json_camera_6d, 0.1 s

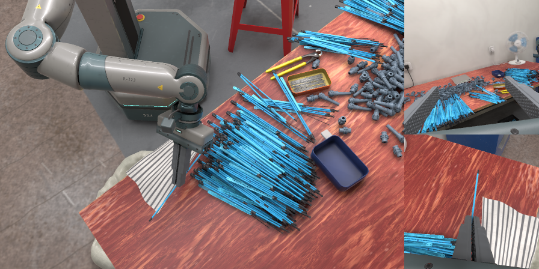R -58 112 904, -13 85 51, -82 -38 43, 3. L 297 -820 1080, 31 87 -40, -95 31 -6, 128. Camera 913, -9 -46 -88
{"right": {"position": [-0.058, 0.112, 0.904], "rotation": [-0.560, 0.360, -0.746, -0.818, -0.381, 0.430], "gripper": 0.003}, "left": {"position": [0.297, -0.820, 1.080], "rotation": [-0.069, -0.396, -0.915, -0.950, 0.307, -0.062], "gripper": 0.128}}

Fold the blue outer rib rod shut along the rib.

{"right": {"position": [-0.063, 0.112, 0.891], "rotation": [-0.430, 0.389, -0.815, -0.894, -0.306, 0.326], "gripper": 0.004}, "left": {"position": [0.297, -0.820, 1.079], "rotation": [-0.070, -0.397, -0.915, -0.950, 0.307, -0.061], "gripper": 0.128}}
